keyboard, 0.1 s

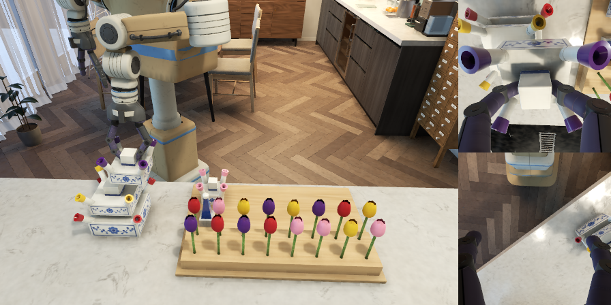R -442 373 962, 0 100 0, 73 0 -69, 126, tips 0 -74 146, 0 74 147. L -265 472 666, -8 98 -16, 100 7 -4, 29, tips 0 24 145, 0 -22 146. Base. Camera 714, 0 57 82, 100 0 0

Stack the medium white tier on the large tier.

L> a17 f1 w1 l1 x15
